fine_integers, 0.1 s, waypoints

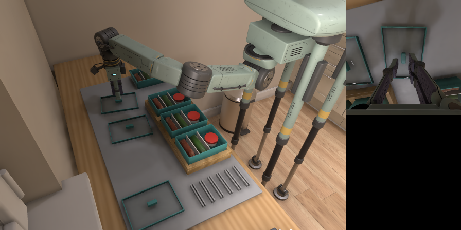R 749 -229 64, 0 0 -100, -20 -98 0, 24. Base. Camera 897 640 715, -31 -67 -67, -90 43 0
74894,-22936,6391,-31240,3180,-17,2401,0,0,0

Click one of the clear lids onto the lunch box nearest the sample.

74902,-22940,4367,-31242,3179,-36,2401,27,37,-4
